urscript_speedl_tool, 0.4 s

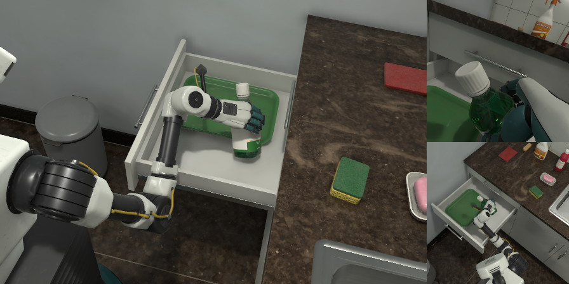R 157 951 864, 34 88 33, 94 -31 -15, 71, tips 15 5 124, 21 92 125, 4 90 125, -13 87 122, -28 87 109. Camera 1710, 5 77 63, 100 -7 0

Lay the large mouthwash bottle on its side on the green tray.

speedl(in_tool([0.062, -0.014, 0.034, 0.16, -0.34, -0.57]), a=5)
rq_move(106)
set_thumb([0.000, 0.000, 0.000])
set_index([0.000, 0.000, 0.000])
set_middle([0.000, 0.000, 0.000])
set_ring([0.000, 0.000, 0.000])
set_little([0.000, 0.000, 0.000])
